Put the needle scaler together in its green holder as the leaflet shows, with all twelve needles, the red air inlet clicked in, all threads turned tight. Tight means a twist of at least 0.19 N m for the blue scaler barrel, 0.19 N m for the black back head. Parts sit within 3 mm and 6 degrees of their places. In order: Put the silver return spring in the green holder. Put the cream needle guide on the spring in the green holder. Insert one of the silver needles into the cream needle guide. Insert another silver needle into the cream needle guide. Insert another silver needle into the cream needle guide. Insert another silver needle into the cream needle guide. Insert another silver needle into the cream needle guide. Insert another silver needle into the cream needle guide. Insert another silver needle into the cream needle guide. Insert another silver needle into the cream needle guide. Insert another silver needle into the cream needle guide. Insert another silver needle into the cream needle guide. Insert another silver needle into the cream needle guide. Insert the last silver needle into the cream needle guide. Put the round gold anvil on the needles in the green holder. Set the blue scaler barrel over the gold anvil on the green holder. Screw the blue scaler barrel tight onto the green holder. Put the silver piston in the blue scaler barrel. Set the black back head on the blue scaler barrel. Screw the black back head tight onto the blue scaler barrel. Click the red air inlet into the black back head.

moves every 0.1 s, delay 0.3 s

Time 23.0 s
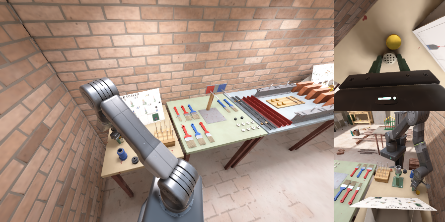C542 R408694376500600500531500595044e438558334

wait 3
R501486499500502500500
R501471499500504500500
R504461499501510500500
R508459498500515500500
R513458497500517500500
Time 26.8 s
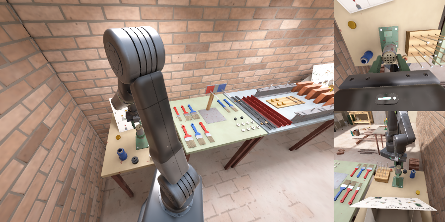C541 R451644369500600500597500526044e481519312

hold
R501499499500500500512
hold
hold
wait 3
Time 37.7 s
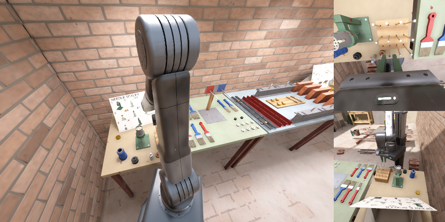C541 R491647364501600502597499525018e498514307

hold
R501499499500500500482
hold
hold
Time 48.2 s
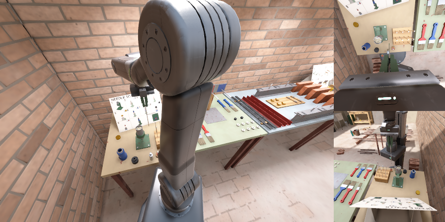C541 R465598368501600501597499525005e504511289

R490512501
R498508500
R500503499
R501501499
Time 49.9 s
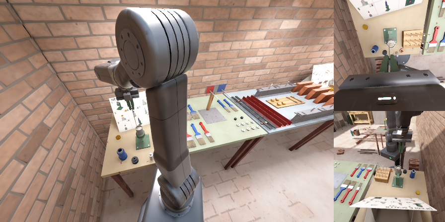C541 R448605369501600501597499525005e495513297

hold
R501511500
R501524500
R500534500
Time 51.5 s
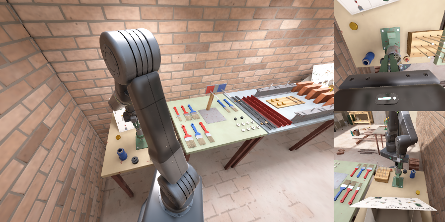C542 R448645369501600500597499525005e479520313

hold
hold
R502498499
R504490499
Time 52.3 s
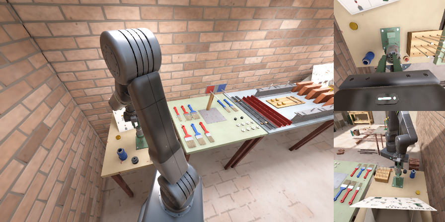C542 R448644369501600500597499525018e480519312

R550493498501500500500
R551498499
R552501499
R552504498
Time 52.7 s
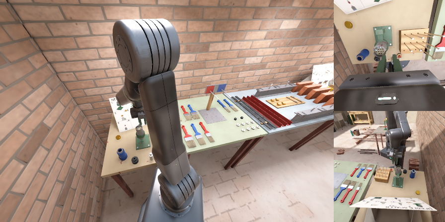C541 R463636369500600500597499525018e490515307

R551507498
R550511499501500499500
R548515499
R538519498
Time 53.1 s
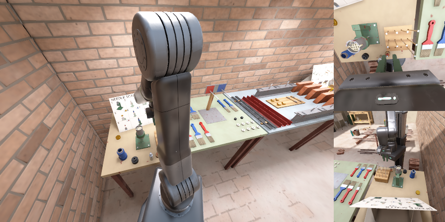C541 R485637369500600501597500525018e498513303

R525522499
R512521500
R504517500
R501510499
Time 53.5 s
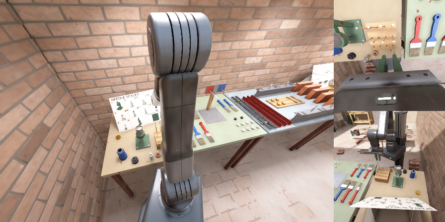C541 R504643368500600502597499525018e502514307

R500503499
hold
R500500500500500500482
R500500500
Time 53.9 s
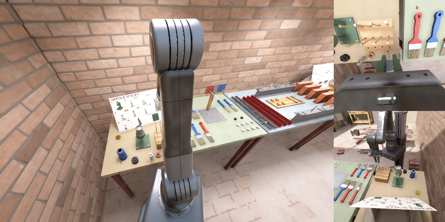C542 R508650368501600502597499525018e502516314

hold
hold
hold
hold
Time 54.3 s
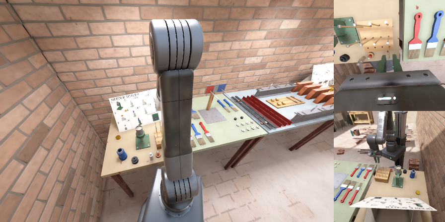C542 R508651368501600502597499525018e502516314

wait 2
R500486500
R500471500
R501459499
R500452499
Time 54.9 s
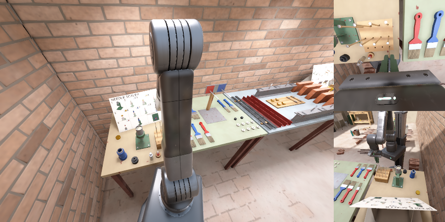C541 R508651368501600502597499525005e502516314

R497449499
R493450500
R485452501499500500500
R478455501
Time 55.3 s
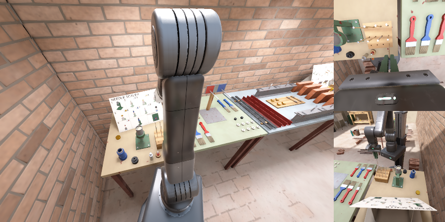C541 R508634368501600502597499525005e505512300

R470460500
R464465501499500501500
R459470501
R456476502
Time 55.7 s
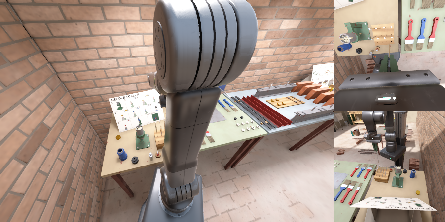C541 R501613369501600502597498525005e508511286

R453482501
R451487501
R450492502
R451498502499500501500
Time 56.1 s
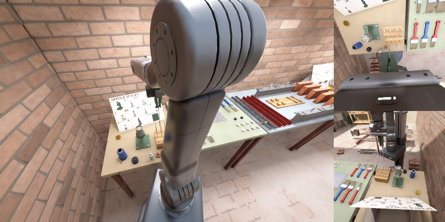C541 R484599369501600501597499525005e508511284

R454506502
R460512501
R475515500
R489514500
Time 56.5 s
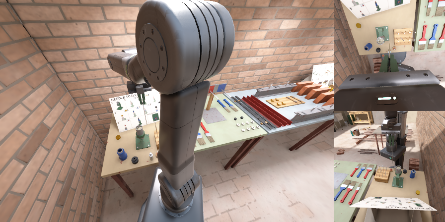C541 R462595370501600500597499525005e502511290

R498508500
R500504499
hold
hold
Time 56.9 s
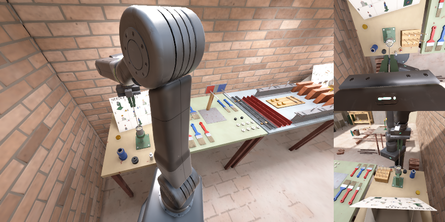C541 R450601370500600500597500525005e496512296

hold
R501501500
R501503500
R501504500
R501505500
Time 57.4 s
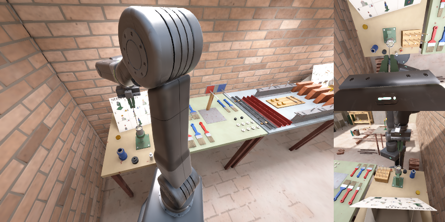C541 R450602370500600500597500525005e496512296

R501505500
R501505500
R501505499
R501505499
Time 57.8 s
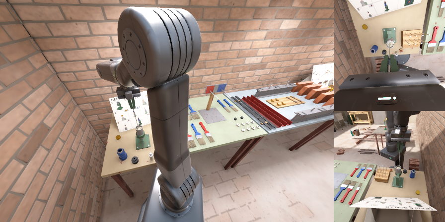C541 R450604370500600500597500525005e495513297

hold
hold
hold
R501511500
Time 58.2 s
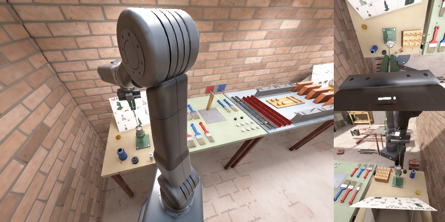C541 R450606370500600500597500525005e495513297

R501524500
R500535500
R500541499
R501544499
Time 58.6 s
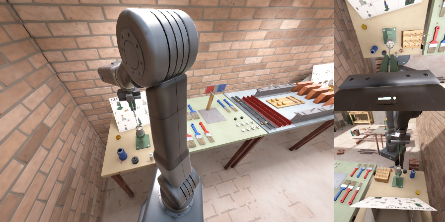C541 R450609370500600500597500525005e494513298

R501545499
R501543499
R501538499
R501528499
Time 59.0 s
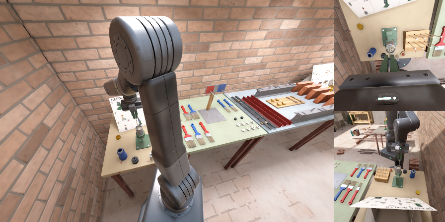C541 R450626370500600500597500525005e488515304

R501519499500500500513
R501509500
hold
hold
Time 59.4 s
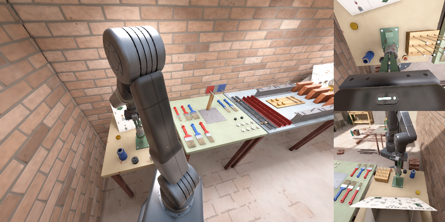C542 R450643370500600500597500525005e481519312

hold
hold
hold
hold
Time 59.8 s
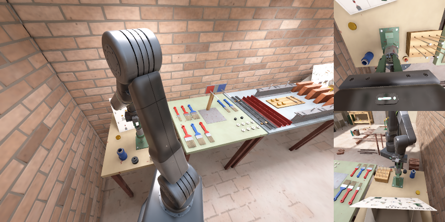C541 R450645370500600500597500525018e480520314

R503489499
R507479500
R518478501501500500500
R528483502
R538490503
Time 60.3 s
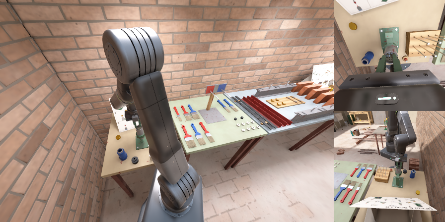C542 R450642370500600500597500525018e481519312

R545499504501500500500
R546508504501500499500
R541516503501500499500
R530523502
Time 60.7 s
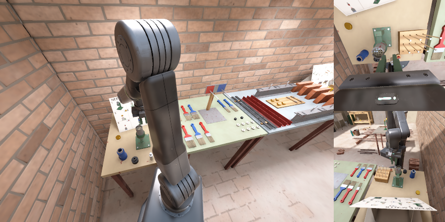C541 R464636371500600501597500525018e489516308

R519525501
R509522501
R503517500
R500509499
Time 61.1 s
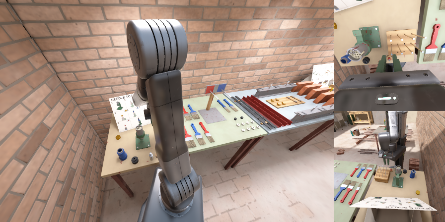C541 R479644373500600502597499525018e493516311

hold
R501500499
R501500499500500500482
hold
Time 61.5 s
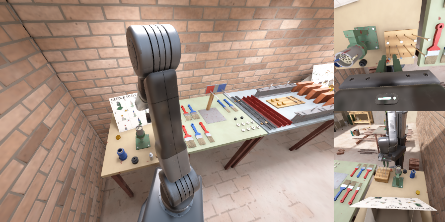C542 R480650373501600502597499525018e491518317

hold
hold
hold
hold
hold
